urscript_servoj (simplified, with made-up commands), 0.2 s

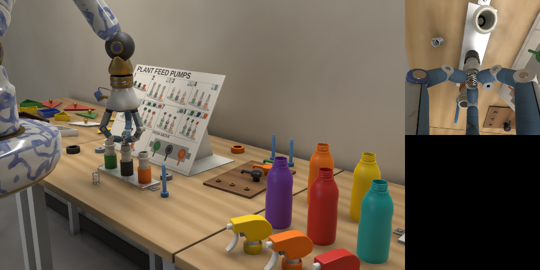R joints -38 37 -44 129 53 33 -29, 412 6 104, 1 2 -100, 95 -31 0, 18, tips 0 -18 132, 15 8 132, -15 9 132. Torso joints 584. Base. Camera -231 -952 435, 67 69 -27, 71 -70 -1
servoj([-0.6651, 0.6528, -0.7623, 2.2559, 0.9288, 0.5741, -0.5080])
rq_move(222)
set_thumb([0.000, -0.018, 0.132])
set_index([0.015, 0.008, 0.132])
set_middle([-0.015, 0.009, 0.132])
set_torso([0.584])
set_base([0.000, 0.000, 0.0000])

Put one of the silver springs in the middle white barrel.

servoj([-0.7039, 0.6029, -0.7773, 2.3217, 0.9193, 0.5463, -0.5223])
rq_move(205)
set_thumb([0.000, -0.023, 0.132])
set_index([0.019, 0.010, 0.132])
set_middle([-0.019, 0.011, 0.132])
set_base([0.000, 0.000, -0.0001])
